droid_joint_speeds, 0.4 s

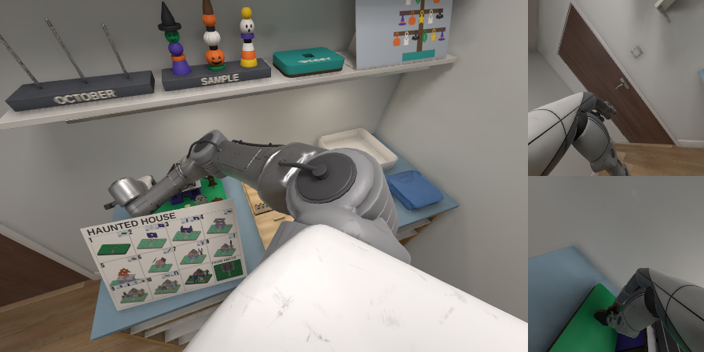R joints 61 31 -91 63 32 -70 104, 773 -268 872, -1 -19 -98, 80 -59 10, 0, tips 17 40 133, 18 61 136, 7 48 68, -11 47 60. L joints -11 52 -20 133 -7 -50 57, 520 355 1042, 46 0 -89, -89 0 -46, 104, tips 9 10 133, 25 -112 135, 6 -113 135, -11 -113 131. Torso joints 872. Base. Head -58 47. Camera 97 -66 1570, 36 -58 -73, -85 -53 0

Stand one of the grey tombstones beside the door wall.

[0.10, 0.10, -0.03, 0.20, 0.08, -0.10, 0.01, 0.92, -0.003, -0.015, 0.003, -0.003, 0.015, -0.001, 0.000, -0.003, 0.017, 0.000, -0.005, 0.020, 0.00, 0.00, 0.00, 0.01, 0.00, 0.00, 0.00, 0.00, 0.000, 0.000, 0.000, 0.000, 0.000, 0.000, 0.000, 0.000, 0.000, 0.000, 0.000, 0.000, -0.002, 0.000, 0.000, 0.000, 0.00, 0.00]
